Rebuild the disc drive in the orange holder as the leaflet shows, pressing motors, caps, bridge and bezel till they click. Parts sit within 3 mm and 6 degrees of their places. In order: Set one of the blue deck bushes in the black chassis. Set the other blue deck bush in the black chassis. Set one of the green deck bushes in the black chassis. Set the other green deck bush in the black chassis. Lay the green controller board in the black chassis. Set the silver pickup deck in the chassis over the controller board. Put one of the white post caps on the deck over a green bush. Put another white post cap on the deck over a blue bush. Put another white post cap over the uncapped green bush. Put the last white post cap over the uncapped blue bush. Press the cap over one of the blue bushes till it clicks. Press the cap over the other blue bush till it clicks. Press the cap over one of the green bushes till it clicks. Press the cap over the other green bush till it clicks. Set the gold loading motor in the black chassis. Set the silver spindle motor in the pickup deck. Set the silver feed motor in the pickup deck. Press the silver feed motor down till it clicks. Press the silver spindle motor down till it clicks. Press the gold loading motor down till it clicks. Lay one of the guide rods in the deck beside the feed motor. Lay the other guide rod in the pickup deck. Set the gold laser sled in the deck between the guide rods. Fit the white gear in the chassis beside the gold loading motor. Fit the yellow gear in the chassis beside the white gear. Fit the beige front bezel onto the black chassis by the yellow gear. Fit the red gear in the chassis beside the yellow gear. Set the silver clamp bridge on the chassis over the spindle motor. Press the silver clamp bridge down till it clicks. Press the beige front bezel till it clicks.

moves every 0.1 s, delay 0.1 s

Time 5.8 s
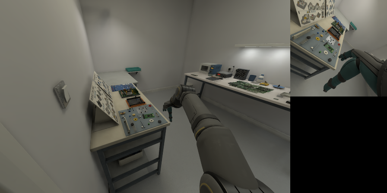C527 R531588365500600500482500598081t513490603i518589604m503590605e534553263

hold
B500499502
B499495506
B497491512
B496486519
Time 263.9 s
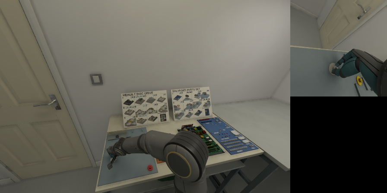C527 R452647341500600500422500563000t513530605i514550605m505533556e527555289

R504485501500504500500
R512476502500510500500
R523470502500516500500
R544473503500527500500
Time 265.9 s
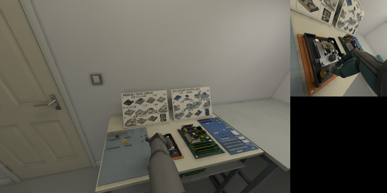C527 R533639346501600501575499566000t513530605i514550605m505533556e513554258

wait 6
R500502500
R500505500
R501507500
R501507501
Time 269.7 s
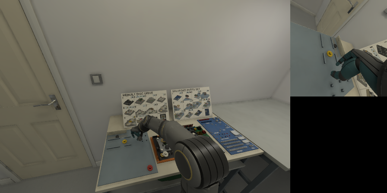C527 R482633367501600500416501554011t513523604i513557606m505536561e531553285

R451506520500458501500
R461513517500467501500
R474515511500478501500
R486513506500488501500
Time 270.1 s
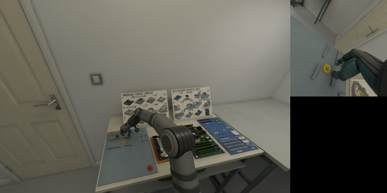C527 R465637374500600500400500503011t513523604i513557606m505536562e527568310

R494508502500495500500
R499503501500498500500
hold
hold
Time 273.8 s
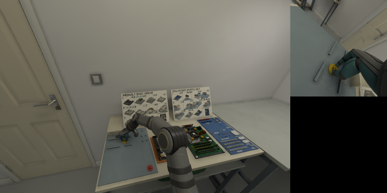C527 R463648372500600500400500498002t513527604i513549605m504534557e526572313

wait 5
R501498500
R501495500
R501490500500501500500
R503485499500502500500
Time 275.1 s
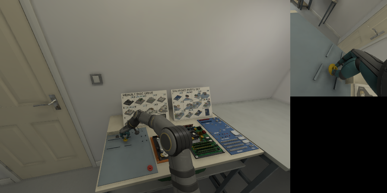C527 R467645369500600500400500504001t513527604i513549605m505533556e528573306

R570487477500518500500
R574495476499520500500
R575499476499521500500
R575500475499522500500
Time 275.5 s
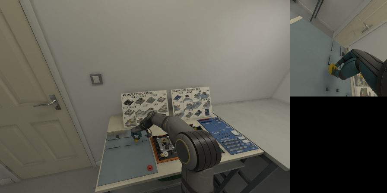C527 R493634363499600501404499528001t513527604i513549605m505533556e536554287

R576500475500522500500
R575500475500520500500
R571501477500517500500
R564502479499514500500
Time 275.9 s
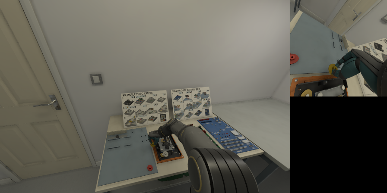C527 R517633355499600502413498550001t513528604i513549605m505533556e535551275

R551506484499510500500
R538509489499507500500
R521510494
R509509498
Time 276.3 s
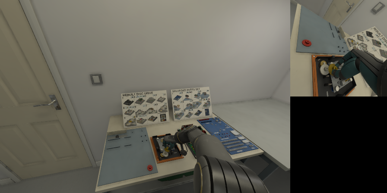C527 R536635348498600501421498562001t513528604i513549605m505533556e535551271

hold
hold
hold
hold
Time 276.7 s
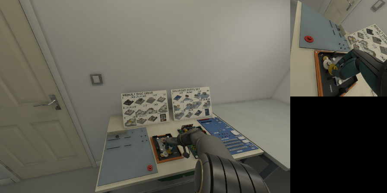C527 R539638348499600501422498563001t513528604i513549605m505533556e536551272

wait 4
R500501500
R501503501
R501505501
R501506501
R500506500
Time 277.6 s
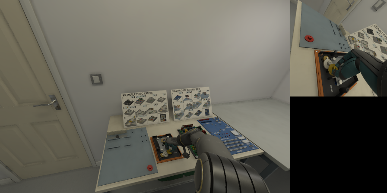C527 R539639348499600501422498563001t513528604i513549605m505533556e537551273

R500506500
R500507500
R500506501
R500504501
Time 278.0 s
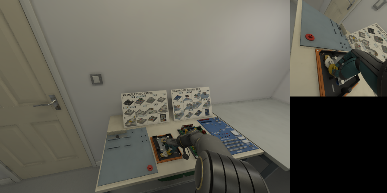C527 R539641348499600501422498563001t513528604i513549605m505533556e537551273

hold
R500501500
hold
hold
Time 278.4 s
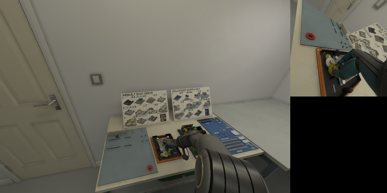C527 R539642348499600501422498563001t513528604i513549605m505533556e538551274

Rm500499501
R501499501t500501500i500499500
Rt500499500i500501500m500501500
R501498501m500501499
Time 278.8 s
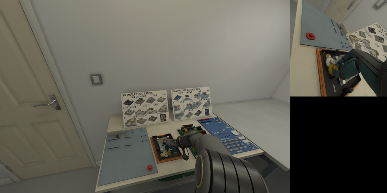C527 R539642348499600501422498563002t513527604i513550605m505533557e538551274

R500497500t500498500i500502500
R500492500t500498500i500502500
R500487500t500497500i500503500
R500483501t500498500i499504500m500501503
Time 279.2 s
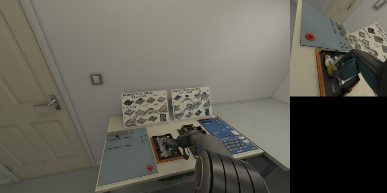C527 R539639348499600501422498563005t512525604i513552605m505534556e537551272

R500481501
R500480500t500499501
R500480500t500499501i500501500m500502504
R500483500
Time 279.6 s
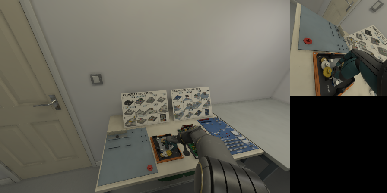C527 R539632348499600501422498563010t512523604i513556605m505535559e535550269

R500488501
R501493501
hold
hold
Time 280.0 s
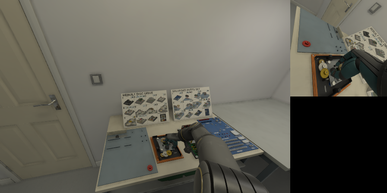C527 R539629348499600501422498563011t512523605i513556605m505536562e534550268

hold
hold
hold
R499501501
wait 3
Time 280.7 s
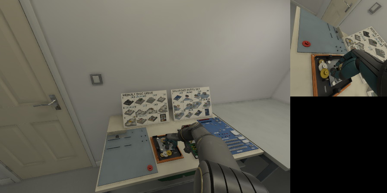C527 R539629348499600501422498563011t512523605i513556605m505536562e534550268

B500501500
B499509500
B497524501
B496539501
B495548501
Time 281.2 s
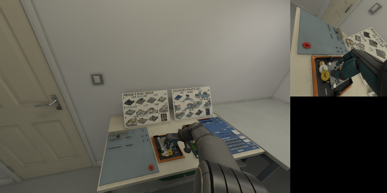C527 R535633345498600501422498562011t512523605i513556605m505536562e530554265

B495548501
B496541501
B497527501
B499511500
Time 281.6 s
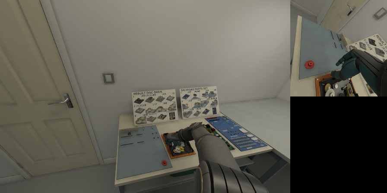C527 R537632347499600501422498563011t512523605i513556605m505536562e533553267

hold
hold
hold
hold
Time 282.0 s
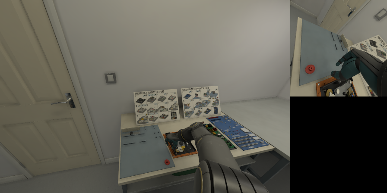C527 R535634346499600501422498563011t512523605i513556605m505536562e530555267

hold
R499499502t501501500
R493497506500502500500t501503500i500498500
R484494513500504500500t501507498i501494498m500501499
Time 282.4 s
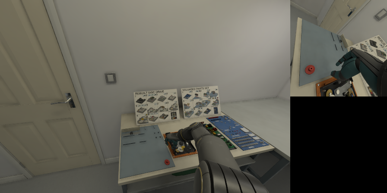C527 R534633347499600501423498563010t513524605i513556605m505536562e530555267

R470494523500508500500t500502500i500499500m500501501
R458496533500512500500t500499500i500499500
R446498543500518500500i499501501
R439500548499523500500
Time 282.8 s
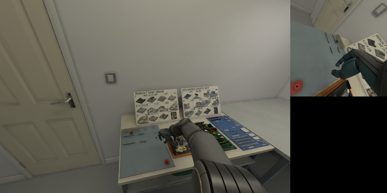C527 R523632356499600501430499572007t513526604i513554605m505537562e530555268

R437500549500526500500
R438499549501527500500
R438498548501527500500
R437499549501526500500
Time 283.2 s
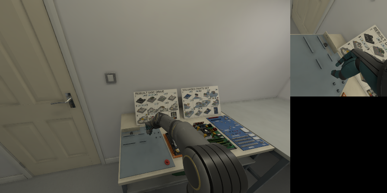C527 R498632375500600499460501592008t513525604i513554605m505537562e530557282

R438501549501525500500e465521546
R442503547502523500500
R450508540502519500500
R463516530502514500500
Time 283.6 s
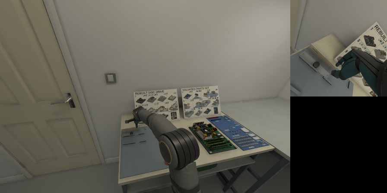C527 R477633392500600499488501599008t513525604i513554605m505537562e517566299

R478519519501509500500
R490516510
R497509504500502500500
R500504501
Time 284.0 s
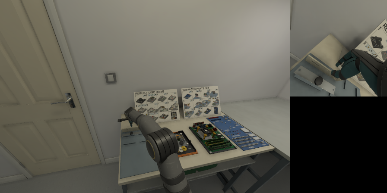C527 R471638397500600500496500600008t513525604i513554605m505537562e511572304

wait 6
R501499500
hold
hold
hold
hold
R501500500
hold
hold
hold
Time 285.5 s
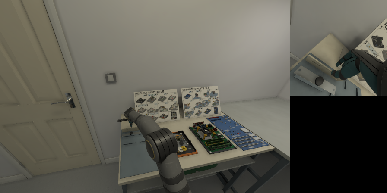C527 R471639397500600500496500600008t513525604i513554605m505537562e511572304

R499507500
R496515500
R495519500
R496518500501500500500
R498514500
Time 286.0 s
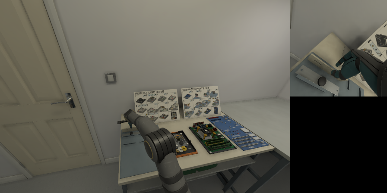C527 R469644397500600500496500600008t513525604i513554605m505537562e509574305

R499510500
R500505500
R501502500
hold
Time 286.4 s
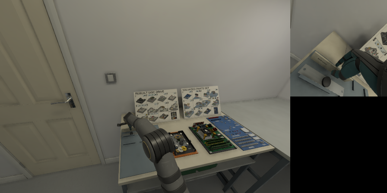C527 R469648397500600500496500600008t513525604i513554605m505537562e508575306

hold
Rt500503500i501497500
Rt500505500i501494500
hold
Rt499504500i500494500
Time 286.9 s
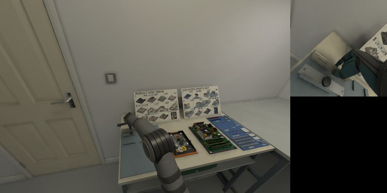C527 R469648397500600500496500600003t513528604i513550606m505537563e508575306

Rt499504500i500494500
Rt500504500i501494499
Rt500501500i500497499
Rt501505498i501494498m500500499
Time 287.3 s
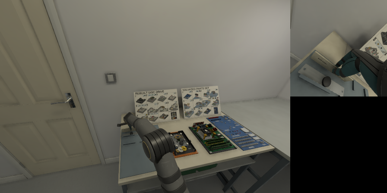C527 R469648397500600500496500600000t512531605i514545606m505537563e508575306

Rt501509496i501491496m500500497
Rt501511496i502489496
Rm501500497
Rm501500497
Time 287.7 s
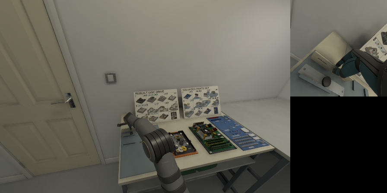C527 R469648397500600500496500600000t512532604i514544605m505537560e508575306

Rm500497499
Rm499497499
hold
Rm500498499
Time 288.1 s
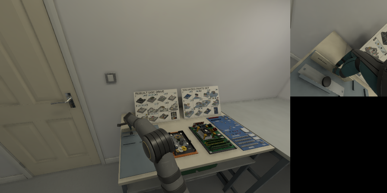C527 R469648397500600500496500600000t512532604i514544606m505534558e508575306

Rm500498500
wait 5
R501496500
R501491500
R501486500
R501483500
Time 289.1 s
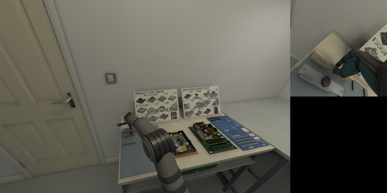C527 R469647397500600500496500600000t512532604i514544606m505533558e508574305

R501482500
R504482498
R512478494
R523473488
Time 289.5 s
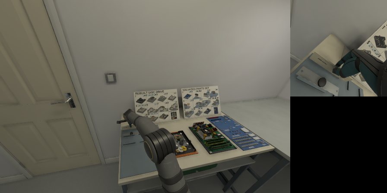C527 R470640397500600500496500600000t512532604i514544606m505533558e510571303

R540477480
R556485471
R566493466
R569497464
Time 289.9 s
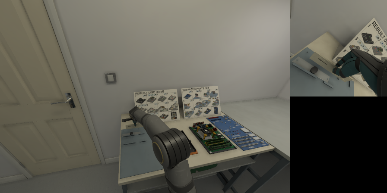C527 R485632388500600501496499600000t512532604i514544606m505533558e520561291

R570500465500500499500
R570500465
R570500465501500500500
R569500464
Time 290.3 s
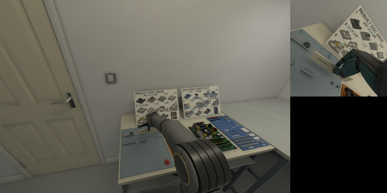C527 R507632377500600501496499600000t512532604i514544606m505533558e527557279

R569500464
R569500465
R569499465
R569500466500500499500
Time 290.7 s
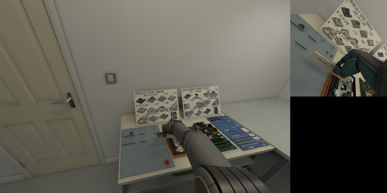C527 R532632364499600503496497600000t512532604i514544606m505533558e532555265

R564504468
R557509471
R543516479
R529521486
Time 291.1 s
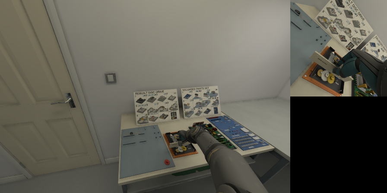C527 R558634350499600503496497600000t512532604i514544606m505533558e536555257

R516520493
R507513497
R502506500500500500500
hold
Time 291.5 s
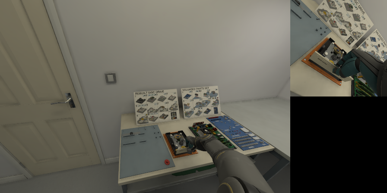C527 R564640347500600503496497600000t512532604i514544606m505533558e536555260

hold
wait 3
R500500501
R499501501
hold
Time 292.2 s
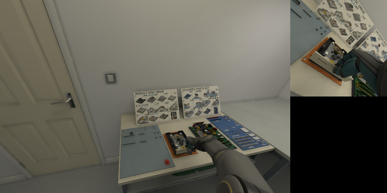C527 R564641347500600503496497600000t512532604i514544606m505533558e537555260

hold
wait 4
R500500501501501500500
R501502501504501500500
R501505500504502501500
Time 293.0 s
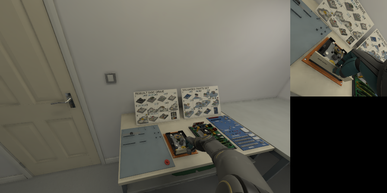C527 R564641348500600504497496600000t512532604i514544606m505533558e537555260

R501506500
R500506500501501500500
R500507500
R500507500
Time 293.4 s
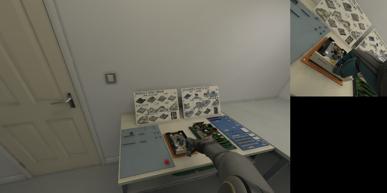C527 R564643348499600507498493600000t512532604i514544606m505533558e537555260

R500507501
R500506501
R500506501
R500504501
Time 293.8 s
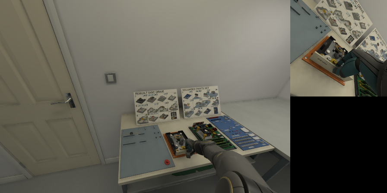C527 R564645348499600507498493600000t512532604i514544606m505533558e538555262

hold
R500501500
hold
hold
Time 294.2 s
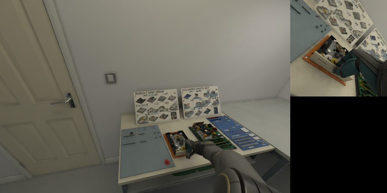C527 R564646348499600507498493600000t512532604i514544606m505533558e538555263

Rm500499501
Rt501504499i501495499
Rt500499500i500501500m500500499
Rm500501499
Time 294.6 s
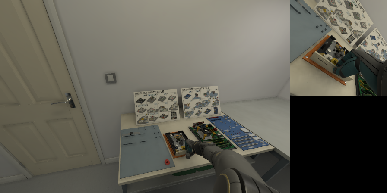C527 R564646347499600507498493600000t512531604i514546606m505532559e538555262

Rt500498500i500501499
Rt500498500i499503500
Rt500497500i499504500
Rt501496500i499509499m500502502
Rt501498500i499510498m500502503
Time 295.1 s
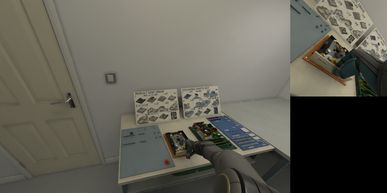C527 R564646347499600507498493600000t512528604i513548607m505533558e538555262

Ri499507497m500502503
Ri500502499m500502502
R501499501i500499501
R501497501
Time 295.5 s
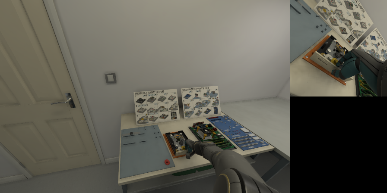C527 R564646347499600507498493600006t513527604i513553605m505536561e538555262

R500494501500499500500m500501501
R499489501500498500500
R491483498500492500500
R479478494499482500500
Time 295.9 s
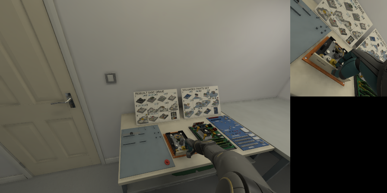C527 R563643347499600508495492600005t513527604i513552605m505536562e538555260

R464481489497468499500
R453489485496456499500
R448496484496450498500
R448501484497450499500
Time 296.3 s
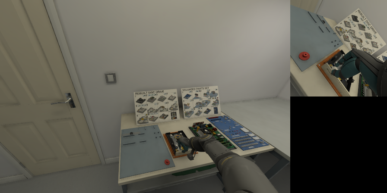C527 R547638342499600503449497586005t513527604i513552605m505537562e539556256

R454507486498457499500
R462513488498466499500
R474515492499477499500
R486513496499486500500
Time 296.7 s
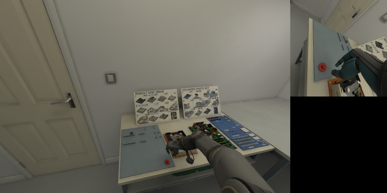C527 R533641338500600500416500554005t513527604i513552605m505537562e538555261

R495508499
R499504500
hold
R500500500500500500500
